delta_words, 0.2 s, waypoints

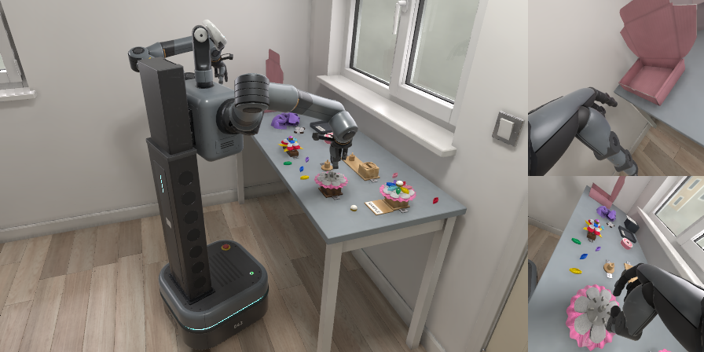R 251 645 1209, 0 100 0, 20 1 98, 8, tips 17 29 108, 25 63 109, 6 44 75, -13 40 67. L -227 538 1959, 1 100 0, -6 0 -100, 71, tips 17 13 122, 29 -105 124, 6 -44 75, -13 -40 67. Base. Camera 757, -1 49 87, 100 1 0

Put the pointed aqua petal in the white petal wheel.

R up 32 tipaway 0t500500500i500500500m500500500r500500499 L right 0 open 1t500500500i500500500m500500500r500500500 B500500500
